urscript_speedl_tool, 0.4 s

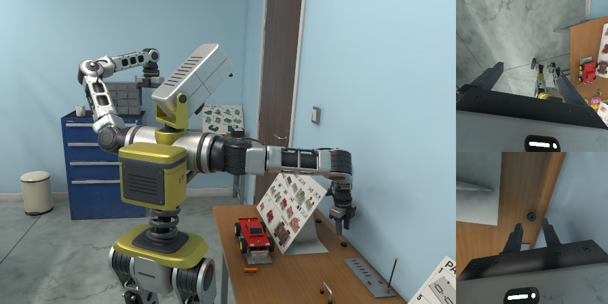R 491 643 1188, 18 97 13, 78 -22 59, 39. L -337 203 1471, 0 100 0, 94 0 -34, 110. Base. Camera 721, 1 27 96, 100 -4 0

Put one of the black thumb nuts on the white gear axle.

speedl(in_tool([-0.001, -0.001, 0.011, -0.01, -0.01, 0.02]), a=5) # right
rq_move(165) # right
speedl(in_tool([0.000, 0.000, 0.000, 0.00, 0.00, 0.00]), a=5) # left
rq_move(0) # left
set_base([0.000, 0.000, 0.000])
